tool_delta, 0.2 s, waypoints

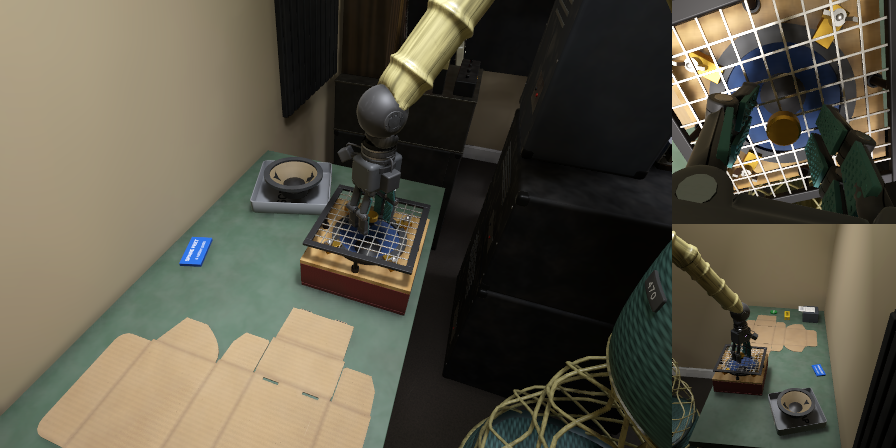R 87 498 604, 1 100 1, 80 -1 60, 56. Camera 644, 2 65 76, 100 -2 0

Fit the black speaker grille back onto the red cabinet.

R499499484501500500500
